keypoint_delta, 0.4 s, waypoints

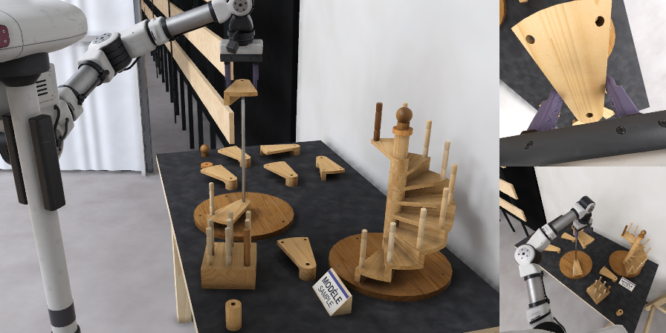R -23 320 1443, 0 99 16, -100 0 2, 60. Base. Camera 746, 0 36 93, 100 0 0

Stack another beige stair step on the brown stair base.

R501657501490501500509501499 B500500500
